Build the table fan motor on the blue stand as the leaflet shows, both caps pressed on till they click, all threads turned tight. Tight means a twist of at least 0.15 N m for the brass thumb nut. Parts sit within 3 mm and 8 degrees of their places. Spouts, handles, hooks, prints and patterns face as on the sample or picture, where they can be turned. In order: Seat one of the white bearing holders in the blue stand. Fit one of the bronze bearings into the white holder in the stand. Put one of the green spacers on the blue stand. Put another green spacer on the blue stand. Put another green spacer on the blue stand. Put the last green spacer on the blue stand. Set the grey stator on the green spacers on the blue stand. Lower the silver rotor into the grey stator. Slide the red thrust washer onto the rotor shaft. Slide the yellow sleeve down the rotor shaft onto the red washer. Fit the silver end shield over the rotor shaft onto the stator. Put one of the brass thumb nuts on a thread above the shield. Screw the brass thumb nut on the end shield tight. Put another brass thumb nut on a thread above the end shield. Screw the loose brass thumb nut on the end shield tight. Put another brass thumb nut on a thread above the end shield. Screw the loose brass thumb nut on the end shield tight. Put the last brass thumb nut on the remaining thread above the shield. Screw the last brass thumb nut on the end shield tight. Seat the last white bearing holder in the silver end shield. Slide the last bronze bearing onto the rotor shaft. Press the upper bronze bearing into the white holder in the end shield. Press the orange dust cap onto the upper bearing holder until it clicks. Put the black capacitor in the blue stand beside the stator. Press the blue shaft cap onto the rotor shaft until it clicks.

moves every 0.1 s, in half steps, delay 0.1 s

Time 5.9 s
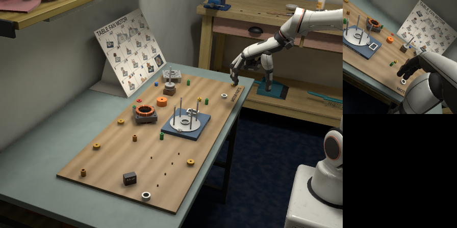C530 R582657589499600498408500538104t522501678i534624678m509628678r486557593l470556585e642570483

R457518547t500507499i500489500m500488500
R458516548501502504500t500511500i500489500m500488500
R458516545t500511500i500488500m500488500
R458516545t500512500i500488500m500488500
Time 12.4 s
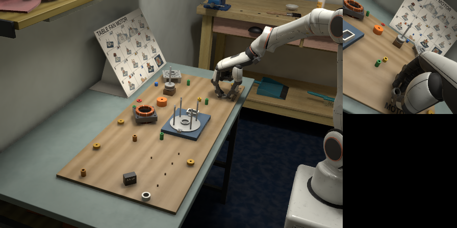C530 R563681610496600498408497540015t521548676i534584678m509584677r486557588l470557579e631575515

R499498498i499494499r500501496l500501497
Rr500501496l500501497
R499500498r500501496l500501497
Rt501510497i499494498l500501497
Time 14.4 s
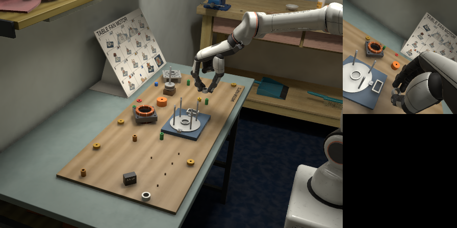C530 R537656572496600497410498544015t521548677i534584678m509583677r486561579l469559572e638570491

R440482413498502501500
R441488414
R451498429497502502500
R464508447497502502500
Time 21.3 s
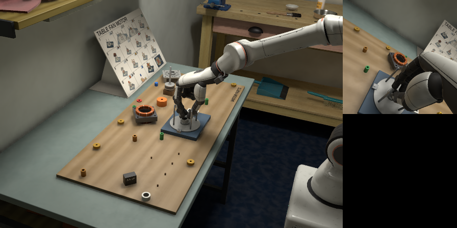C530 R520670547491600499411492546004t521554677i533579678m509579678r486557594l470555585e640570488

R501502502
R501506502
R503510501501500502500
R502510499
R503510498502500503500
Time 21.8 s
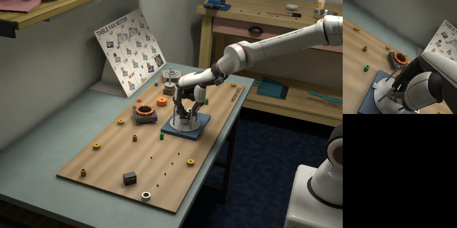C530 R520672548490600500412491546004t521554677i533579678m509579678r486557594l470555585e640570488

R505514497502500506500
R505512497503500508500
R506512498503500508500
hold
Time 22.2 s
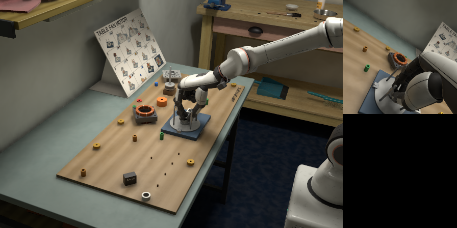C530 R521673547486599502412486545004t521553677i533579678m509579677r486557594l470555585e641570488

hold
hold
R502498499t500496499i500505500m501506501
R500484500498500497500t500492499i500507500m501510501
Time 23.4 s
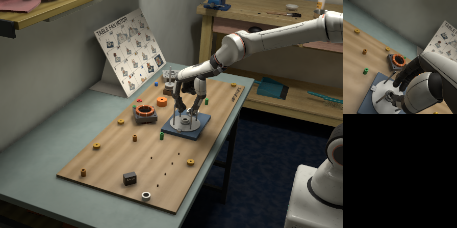C530 R521665547495600497411496546018t521547677i533586678m509586678r486557594l470555585e640570488

R503496501
R503480501
R502464499t500498500i500502500m500502500
R499456498
R496458498t500498500i500502500
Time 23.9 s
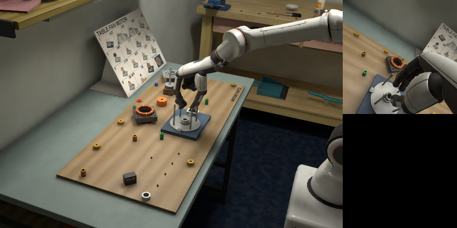C530 R521660547494600497411496546020t521546677i533587678m509587678r486557594l470555585e641570487

R488464493
R477472487
R453480474
R430488461
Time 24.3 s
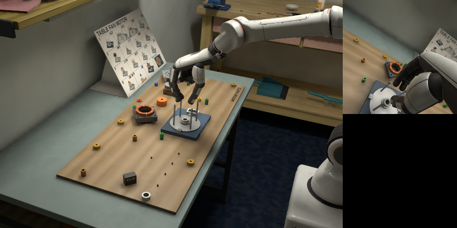C530 R517653545494600497411496546022t521545677i533588678m509588678r486557594l470555585e641570487

R414500452
R408510447501498502500
R408518447
R409524449
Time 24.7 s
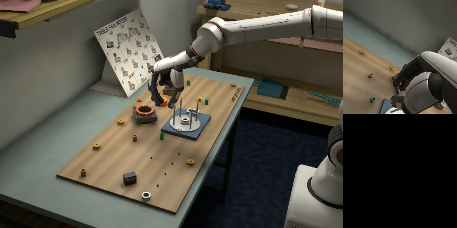C530 R498654535495600498411497545022t521545677i533588678m509588678r486557594l470555585e630571492

R418528454499498503500
R431530460
R452524472
R470520482
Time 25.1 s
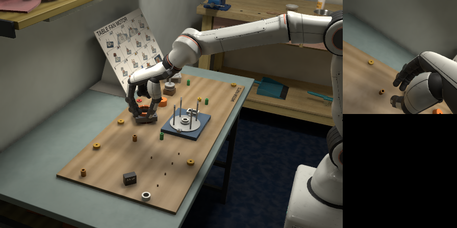C530 R480661525496600498410497544022t521545677i533588678m509588678r486557594l470555585e613575494

R482518491
R488520493
R492514496
hold
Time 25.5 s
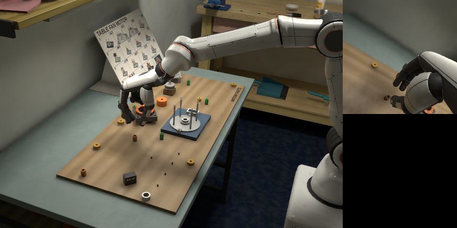C530 R477665523495600498410497544022t521545677i533588678m509588678r486557594l470555585e610576494

hold
hold
hold
hold
R503514501
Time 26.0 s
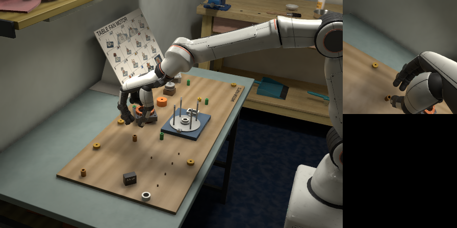C530 R476665523494600498410496544022t521545677i533588678m509588678r486557594l470555585e610576494

R503532501
R503550501
R503556501t500504500i500497500m500496500
R503550501t500506500i500495500m500494500
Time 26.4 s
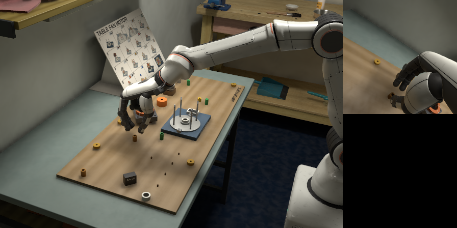C530 R477673523495600498410496544022t521545677i533588678m509588678r486557594l470555585e608577494

R503532501t500506500i500495500
R503514501t500506500i500495500m500494500
Rt500505500i500495500m500494500
Rt500502500i500495500m500494500
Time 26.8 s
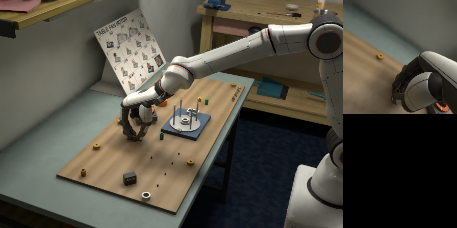C530 R476679523494600497410496544009t522552677i534582678m509581679r486557594l470555585e606578495

Rt500500499m500500499
R503498501t500506498i500498499m499497498r500500499l500500499
Rt500511497i499498499m499496498r500500496l500501497
Rt501512497m499495498l501500496
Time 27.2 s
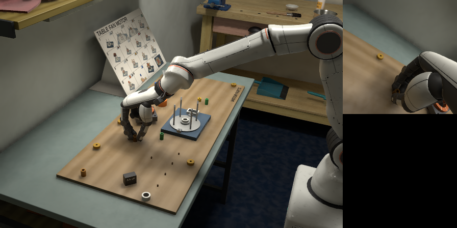C530 R477679523494600498410496544007t521551677i534580678m509579678r486557594l470555585e606578495

Rt500509498i499497499r500500496l501501496
Rt500507498m500496498r500500496l501501496
Ri499496498r500500496l501501496
Rr500501496l501501497
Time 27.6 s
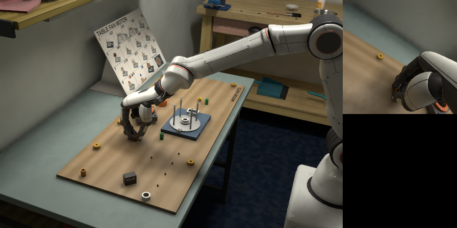C530 R477679523494600498410496544005t522553677i534580678m509579678r486557588l470557579e606578495

Rr500501496l500501497
R503496501
R504484502r500501496l500501497
R506472501
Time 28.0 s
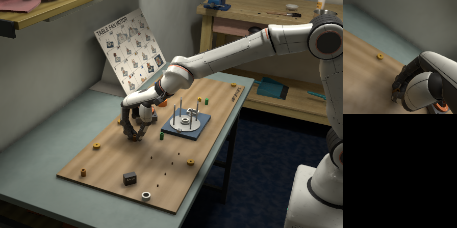C530 R477679523495600498410496544005t522553677i533580678m509579678r486558584l470558576e606578495

R508466504r499501497l500501497
R512468507
R525456515t499508498r499502498l500501499
R539444522
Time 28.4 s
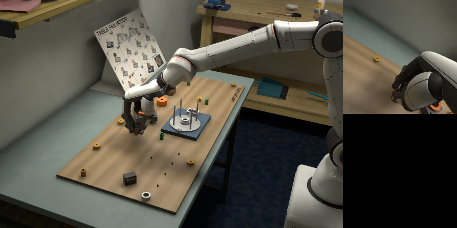C530 R479671524494600498410496544005t522553677i533580678m509579678r486559580l469559573e611576494

R555436530r500502499
R567434537499502498500t499509497i499495499m500496498
R574438541t499510497m500495498
R578444543
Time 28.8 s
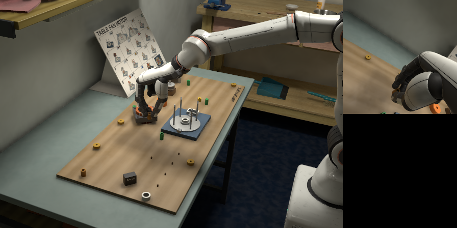C530 R492657532494600497411496545005t522554677i533580678m509579678r486560580l469559573e625572493

R584452544i499495498
R583460547501502497500
R581474547
R574490541
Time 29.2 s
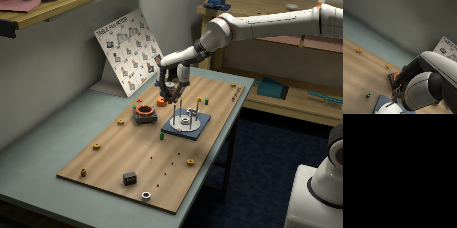C530 R508649541494600498411495546005t522554677i533580678m509579678r486560580l469559573e635570490

R556506529
R536516521
R525526515
R517534510
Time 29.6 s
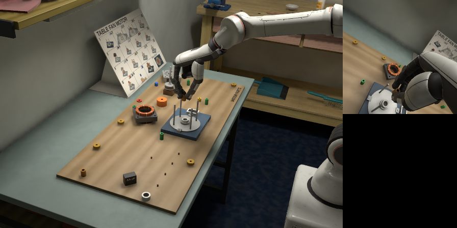C530 R519652547494600498411496546005t522554677i533580678m509579678r486560580l469559573e642570487

R511546505500502500500
R508556504
R504552502
R503538501
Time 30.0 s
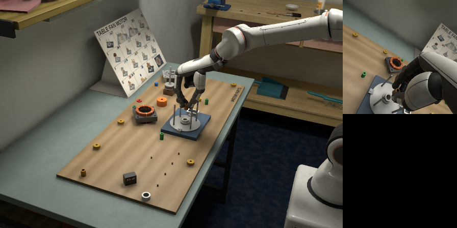C530 R520661548494600497412496547005t522554677i533580678m509579678r486560580l469559573e641570487

R502520499
hold
hold
R500502500499500496500
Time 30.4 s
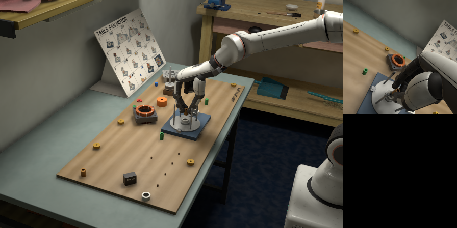C530 R520665548494600498412496547005t522554677i533580678m509579678r486560580l469559573e640570488

R498508501497500492500
R497510502495500489500
R496510505495500489500
R496510505495500489500
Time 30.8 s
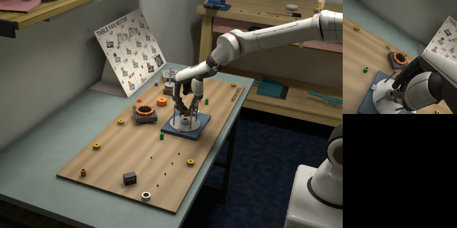C530 R520667548501600495412503547005t522554677i533580678m509579678r486560580l469559573e637570490

R497510502495500489500
R497508502495500489500
R498508501494500492500
R498506501
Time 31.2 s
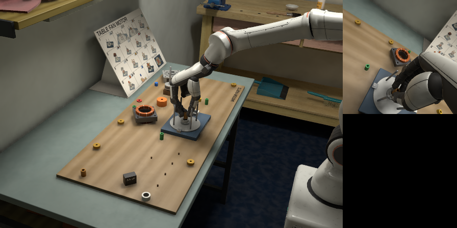C530 R519669548509599491412512546005t522554677i533580678m509579678r486560580l469559573e631571493

R500504500
R500502500
R498502501
R499502503502500503500
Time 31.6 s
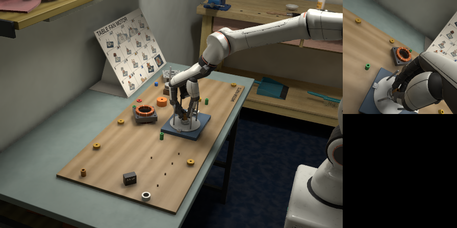C530 R519671548510599490412513546005t522554677i533580678m509579678r486560580l469559573e629571494

R503502501505500507500
R508502497506500513500
R509504496510500518500
R511506495510500518500
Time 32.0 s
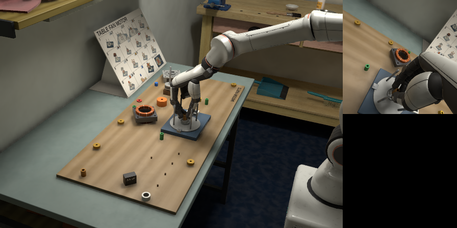C530 R519671548503600494412506547005t522554677i533580678m509579678r486560580l469559573e632571493

R511506495509500516500
hold
R504504499502500503500
Rt498510496m500496498
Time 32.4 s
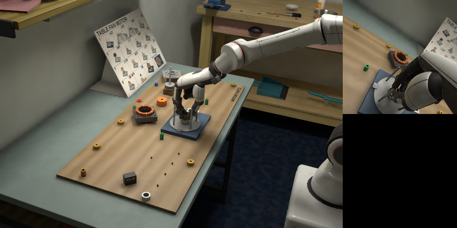C530 R520672548494600499412495547005t522554677i533580678m509578678r486560580l469559573e638570489

hold
Rt498512496i499494498m500495498
R502506499t499515495i499493497m499493497
R502508499t500516495
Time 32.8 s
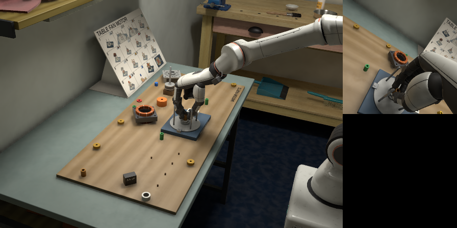C530 R520672548493600499412495547004t521554676i533580678m509579678r486560580l469559573e638570489

R502510499i499493498
R503512501
Ri498492498
hold
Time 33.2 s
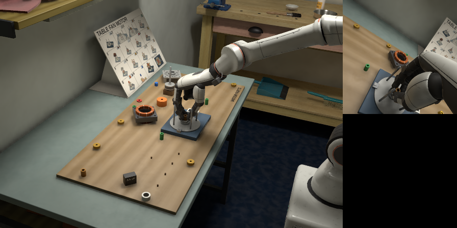C530 R520672548493600499412494547003t521555676i534580678m508578678r486560580l469559573e638570489

hold
R501504502t500507498i499496499m500497499
R501500502t500501500i501500500m500499500
Rt500499500i500501500m500501500
Rt500499500i500502500m500502500
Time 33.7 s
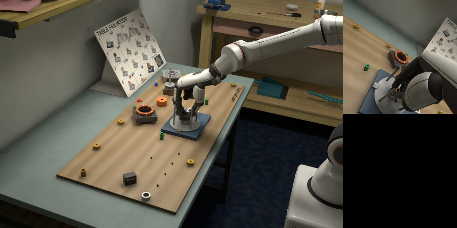C530 R520672548494600499412495547004t521554676i534580678m508578678r486560580l469559573e638570489

Rt500498500i500502500m500502500
Rt500498500i500503500m500503500
Rt500498500i500503500m500504500
hold
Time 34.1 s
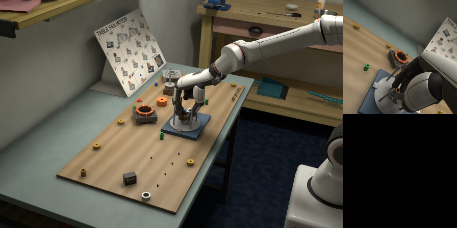C530 R520672548494600499412495547009t521552677i534582678m508580678r486560580l469559573e638570489

Rm500503500
Ri500499500
R500496500t500503500i499496500m500499500r500497514l501496512
R500490500497500499500t500505500i499494500m501496501
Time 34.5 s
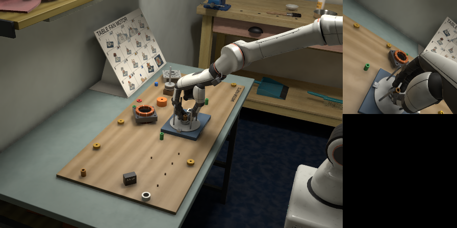C530 R520673548494600499412495547012t521551677i534584678m508583677r486560580l469559573e638570489

R497482499i500494500
Rt501500500i500498499m500495500
R500492500t501504499i500497499m500498499
Rt501509497i499496498m499497498r500500497l501501498
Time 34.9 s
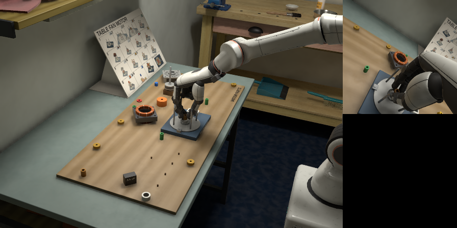C530 R520671548494600498412496547007t521552677i534580678m509579679r486557594l470555584e638570489

Rt501515495i499494498m500496497r500500496l501501496
Rr500500496
Ri498493498m500495497r500500496l501501496
Rr500500496l501501497
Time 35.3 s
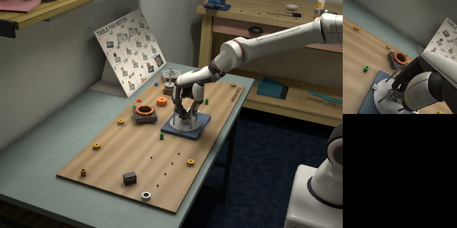C530 R520670548494600498412496547004t522555676i534580678m509580678r486557590l470556581e638570489

R502498499499500498500r500501496l501501497
R500500500r500501496l500501497
R500502500499500498500
R501504502498500497500r500501496l500500497
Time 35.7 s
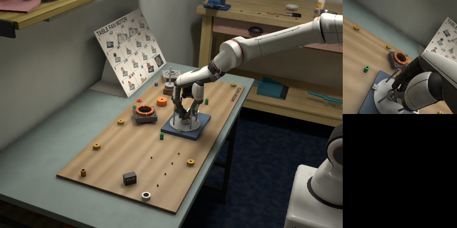C530 R520670548495600497412497547004t522555676i534580678m509579677r486558585l470558577e638570490

R501508502498500497500r500501496l500501497
R500508500498500497500
R500508500498500497500r499502498l500501498
R500510500499500496500
